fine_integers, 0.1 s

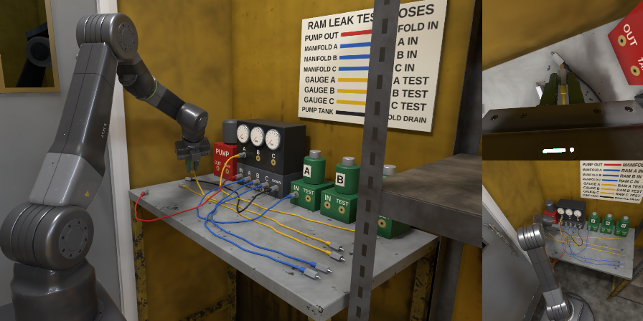R 574 360 62, 23 49 -84, 95 -28 10, 14. Base. Camera -31 -711 376, 59 77 -23, 79 -61 0
57418,35986,6208,-22146,-17028,-7248,1421,0,0,0

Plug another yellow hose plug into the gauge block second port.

57960,33937,9225,-23692,-15337,-7432,0,8,2,1
